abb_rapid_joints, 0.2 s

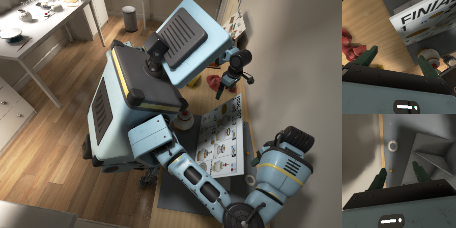R joints 142 75 -96 105 -82 102 -48, 461 -442 205, 0 0 -100, -98 20 0, 71. L joints 138 0 -88 72 105 -97 2, 511 -59 237, -1 1 -100, -95 -32 0, 110. Torso joints 328. Base. Camera -15 -498 853, 26 53 -81, 93 -37 5
T_ROB_R: MoveAbsJ [142.4,75.2,-95.9,104.6,-81.7,101.6,-48.4], vmax, fine, tool0;
T_ROB_R: g_MoveTo 70.8;
T_ROB_L: MoveAbsJ [138.2,-0.1,-88.2,71.9,104.9,-97.2,2.1], vmax, fine, tool0;
T_ROB_L: g_MoveTo 110.0;
Set_torso [328.2];
Set_base [0.0,0.0,0.0];

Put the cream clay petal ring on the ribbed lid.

T_ROB_R: MoveAbsJ [139.6,75.9,-101.3,102.5,-85.0,94.4,-60.7], vmax, fine, tool0;
T_ROB_L: MoveAbsJ [138.3,-0.1,-88.1,71.9,104.9,-97.3,2.0], vmax, fine, tool0;
Set_base [-0.1,0.1,0.0];
